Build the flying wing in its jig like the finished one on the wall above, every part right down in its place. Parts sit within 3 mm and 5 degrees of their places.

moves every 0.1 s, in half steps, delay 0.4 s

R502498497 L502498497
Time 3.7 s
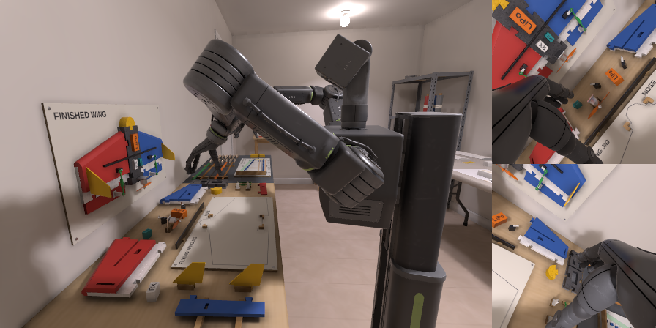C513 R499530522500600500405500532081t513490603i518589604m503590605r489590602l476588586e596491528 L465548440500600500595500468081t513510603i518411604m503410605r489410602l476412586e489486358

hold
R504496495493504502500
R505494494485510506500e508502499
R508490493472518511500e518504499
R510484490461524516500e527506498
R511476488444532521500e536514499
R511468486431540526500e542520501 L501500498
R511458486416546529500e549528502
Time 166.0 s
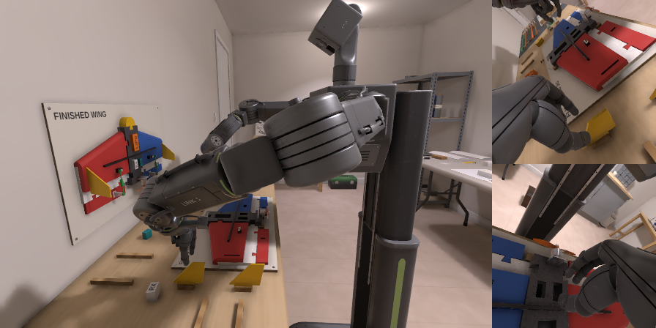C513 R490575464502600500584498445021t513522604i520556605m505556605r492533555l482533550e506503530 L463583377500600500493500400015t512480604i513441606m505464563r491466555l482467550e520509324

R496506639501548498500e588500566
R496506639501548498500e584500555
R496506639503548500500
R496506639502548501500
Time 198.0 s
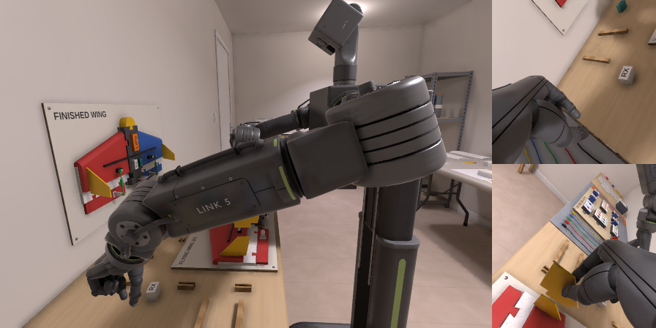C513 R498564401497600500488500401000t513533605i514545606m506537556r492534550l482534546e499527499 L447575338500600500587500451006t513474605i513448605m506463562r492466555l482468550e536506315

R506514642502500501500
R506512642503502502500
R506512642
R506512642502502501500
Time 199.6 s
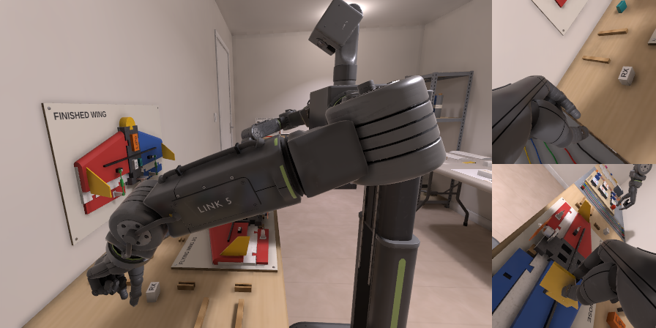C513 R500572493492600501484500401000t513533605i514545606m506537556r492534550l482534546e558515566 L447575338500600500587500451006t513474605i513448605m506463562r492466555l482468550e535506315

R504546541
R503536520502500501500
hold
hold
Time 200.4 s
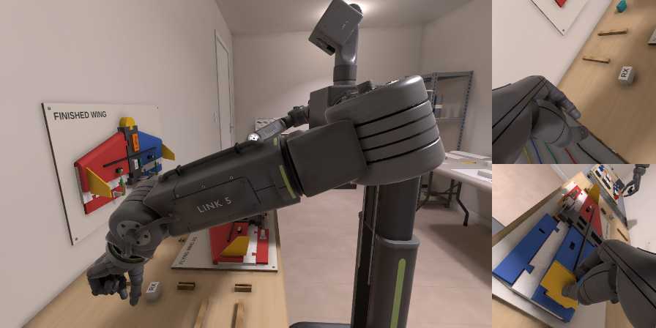C513 R501583516491600502483500402000t513533605i514545606m506537556r492535549l482534545e568511568 L447575338500600500587500451006t513474605i513448605m506463562r492466555l482468550e535506315

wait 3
R503500500497498500500
R502502501494496501500
R500502503492494501500
R499502504492494501500
R500502503493494502500
R500502503493494502500
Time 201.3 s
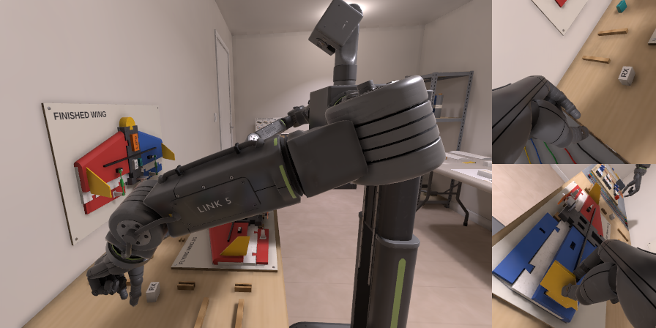C513 R501583516491600502483500401000t513533605i514545606m506537556r492535549l482534545e568511568 L447575338500600500587500451006t513474605i513448605m506463562r492466555l482468550e535506315

R502504501
R502506501497496500500
R503508500
R503508500
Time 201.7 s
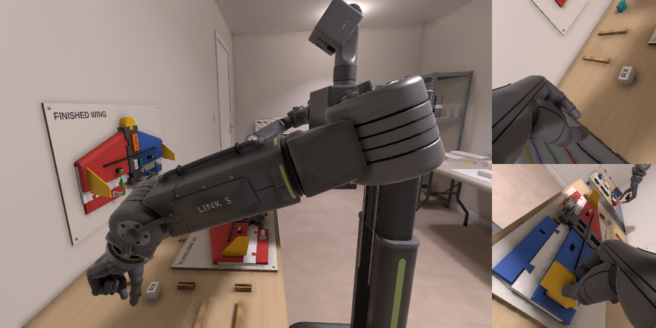C513 R500583516490599497487495401000t513533605i514545606m506537556r492535549l482534545e567512568 L447575338500600500587500451006t513474605i513448605m506463562r492466555l482468550e535506315

R504504501
R506502499
R503500500499500494500
R497500500500500490500
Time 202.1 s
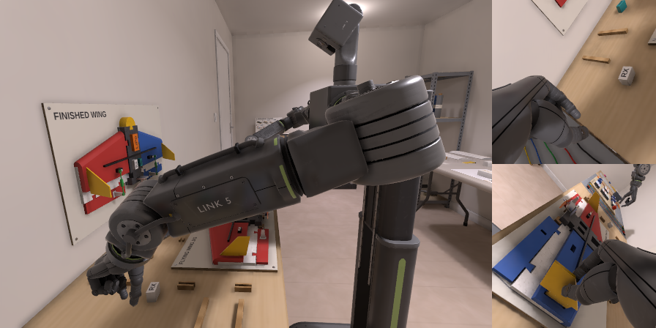C513 R500584516490599495489494401000t513533605i514545606m506537556r492535549l482534545e567512568 L447575338500600500587500451006t513474605i513448605m506463562r492466555l482468550e535506315

R494502501500500487500
R493504500500500487500
R496508502
R499512502
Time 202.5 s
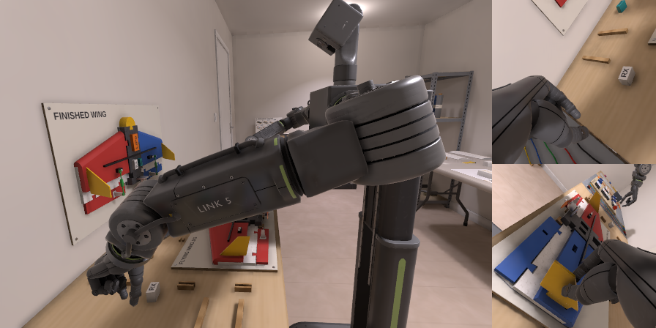C513 R501585516492599495489494401000t513533605i514545606m506537556r492535549l482534545e567512568 L447575338500600500587500451006t513474605i513448605m506463562r492466555l482468550e535506315

R502510501
hold
hold
hold
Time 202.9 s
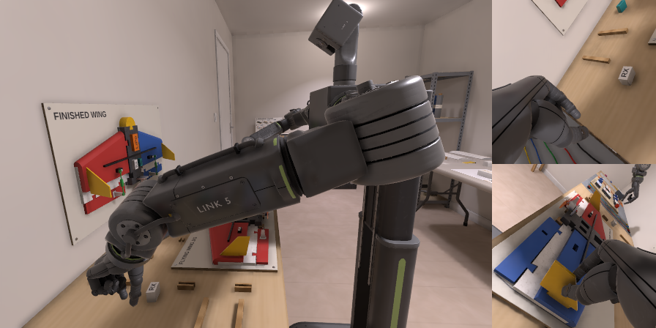C513 R500586516498600494488494401000t513533605i514545606m506537556r492535549l482534545e564514567 L447575338500600500587500451006t513474605i513448605m506463562r492466555l482468550e535506315

Rt501506498i501493498
R500502500t500502499i500498499
Rt500499500i500501500
Rt500499500
R503500500t500498500i500502500
Rt500498500i500502500
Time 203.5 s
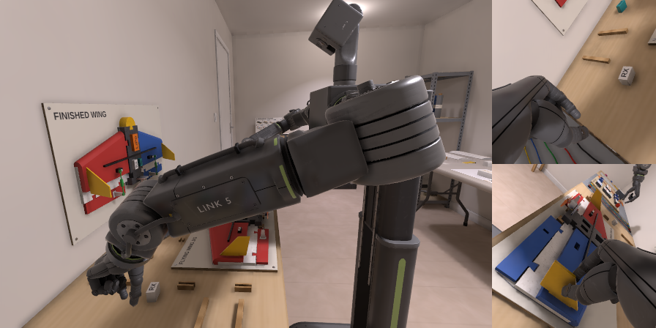C513 R500587516498600494488494401000t513533605i514545606m506537556r492535549l482534545e563515567 L447575338500600500587500451006t513474605i513448605m506463562r492466555l482468550e535506315

Rt500495500i499506500m500500501r500500501l500500501
Rm500500502r500500503l500499503
Rm500501503
Ri500501500m500500502r500500503l501499503
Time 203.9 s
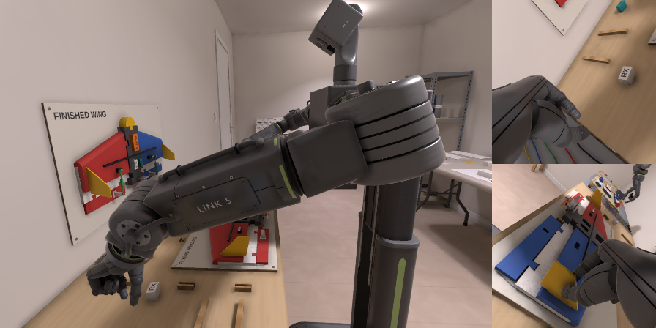C513 R499588516498600494488494401000t513531605i513547606m506537556r492535549l482534545e563515567 L447575338500600500587500451006t513474605i513448605m506463562r492466555l482468550e535506315

R502492501i500500499m500500502
R502478501r500500502
R500458500m499500502l500500501
R500438497l500500501
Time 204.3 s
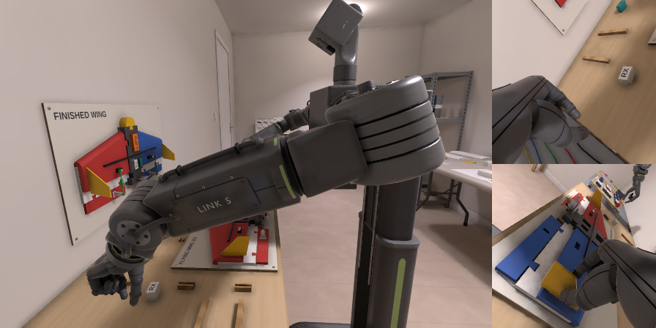C513 R499588516498600494488494401005t513527605i513552606m506537557r492535551l482533547e563515567 L447575338500600500587500451006t513474605i513448605m506463562r492466555l482468550e535506315

R492430494500496500500r500499501l500500501
R473440482501490498500m500500501e470496497
R453458470502484497500
R436478459504480498500r500500501
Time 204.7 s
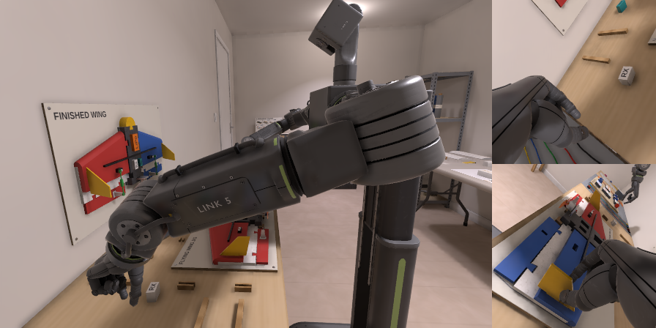C513 R499585516498600494488494401005t513527605i513552605m506538560r492535554l482533549e564514567 L447575338500600500587500451006t513474605i513448605m506463562r492466555l482468550e535506315

R425492454506476499500m500499501
R420502450506474499500
R423504452506476499500
R439502462504480501500
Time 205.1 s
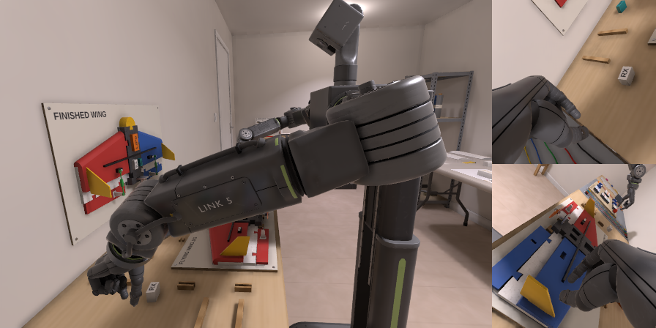C513 R496575514499600495493495400006t513527605i513552605m505537561r492534555l482533550e561513567 L447575338500600500587500451006t513474605i513448605m506463562r492466555l482468550e535506315

R458500473504486501500
R479500484
hold
hold
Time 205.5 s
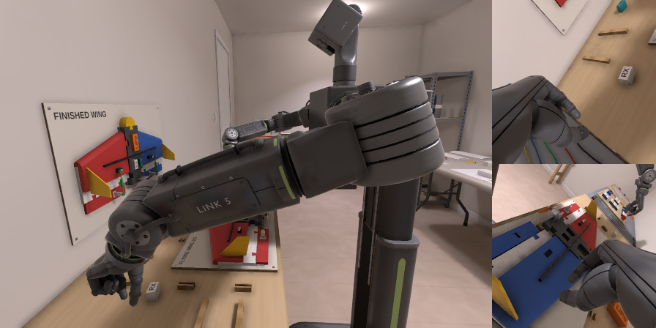C513 R483574506501600498507498400005t513527605i513552605m505537562r492534555l482533550e544518561 L447575338500600500587500451006t513474605i513448605m506463562r492466555l482468550e535506315

hold
hold
B501495492
B502484477
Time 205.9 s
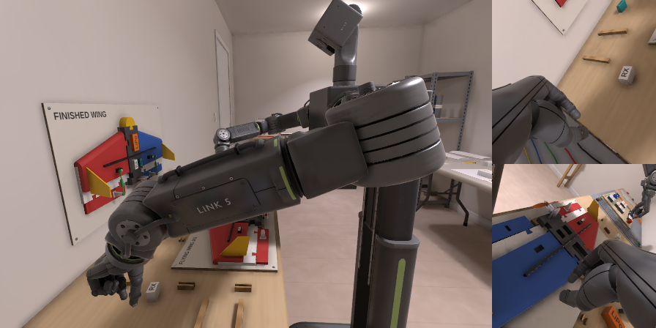C513 R477575502501600500513500401005t513527605i513552605m505537562r492534555l482533550e536520558 L447575338500600500587500451006t513474605i513448605m506463562r492466555l482468550e536506315

B503472459
B503463446
B503458439
B503459441
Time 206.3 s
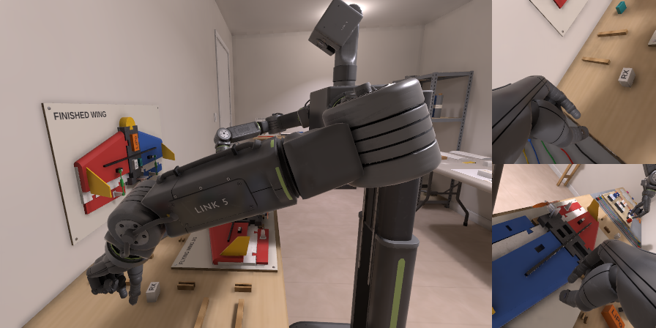C513 R478574504501600500511500401005t513527605i513552605m505537562r492534555l482533550e537520559 L445575340500600501586500450006t513474605i513448605m506463562r492466555l482468550e535506316

B503466450
B502477465
B501490483
hold
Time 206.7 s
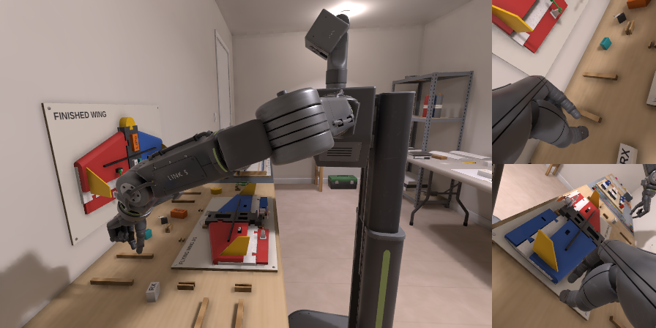C513 R491575539501600499495499400005t513527605i513552605m505537562r492534555l482533550e556520579 L432575382500600500577499436006t513474605i513448605m506463562r492466555l482468550e518506339

hold
hold
hold
hold
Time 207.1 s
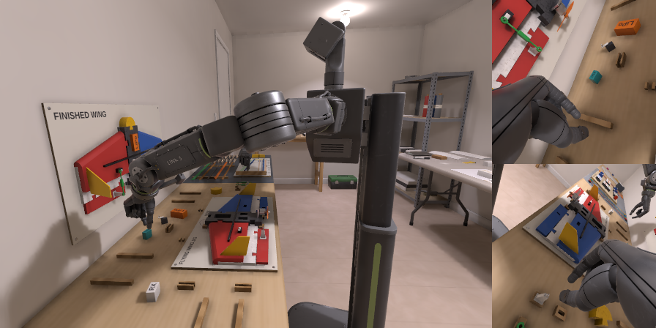C513 R500575555500600499486499401005t513527605i513552605m505537562r492534555l482533550e571520592 L428574404500600499571499430005t513474605i513448605m506463562r492466555l482468550e508506358

hold
hold
R501498498
hold
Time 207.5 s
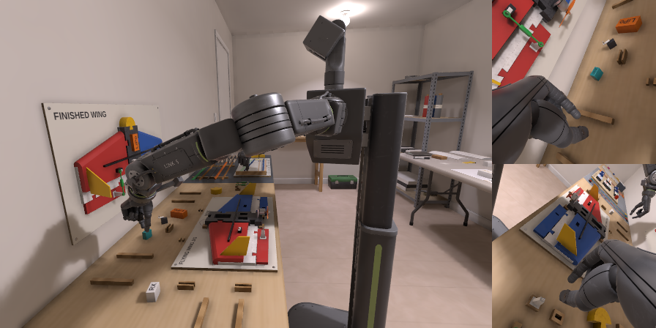C513 R499575553501600500487500401005t513527605i513552605m505537562r492534555l482533550e571520591 L428575402500600500572500430005t513474605i513448605m506463562r492466555l482468550e508506357

hold
hold
R502514501t500495499i500505500
R503530500t500492499i500508500
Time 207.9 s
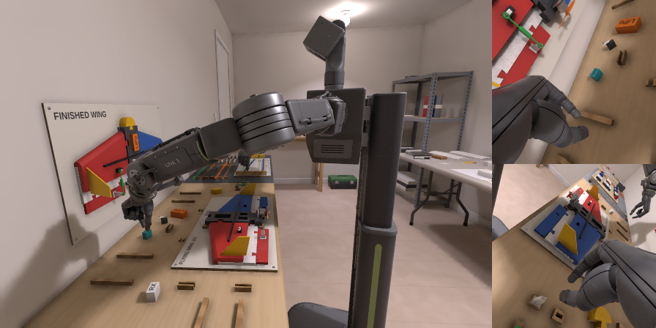C513 R499575553501600500487500401005t513527605i513552605m505537562r492534555l482533550e571520592 L428575402500600500572500430005t513474605i513448605m506463562r492466555l482468550e508506357

R503552500t500493500
R503562500
R502558501
R503548500500498503500
